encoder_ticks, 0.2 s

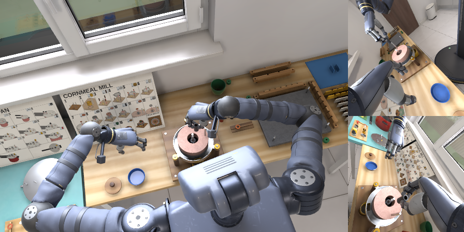R joints 63 34 -62 125 59 -77 27, 435 -13 266, 2 3 -100, 58 81 4, 10, tips 16 35 123, 24 61 125, 6 60 125, -10 43 56, -22 42 51. L joints 67 73 -75 111 114 -66 -61, 422 260 212, 0 0 -100, 0 100 0, 70, tips 15 -4 125, 23 -90 126, 7 -89 126, -10 -40 66, -21 -39 60. Torso joints 748. Base. Camera -73 90 1307, 48 -2 -88, -21 -97 -9
2759,2439,1344,3470,2724,1172,2354,10,16,35,123,24,61,125,6,60,125,-10,43,56,-22,42,51,2815,2880,1200,3310,3341,1301,1354,70,15,-4,125,23,-90,126,7,-89,126,-10,-40,66,-21,-39,60,748,0,0,2048

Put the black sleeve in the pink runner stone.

2724,2409,1311,3454,2635,1187,2395,0,17,53,116,22,51,121,6,52,121,-10,43,56,-21,41,51,2815,2880,1200,3311,3340,1302,1356,70,15,-4,125,23,-90,126,7,-89,126,-10,-40,66,-21,-39,60,748,0,0,2048
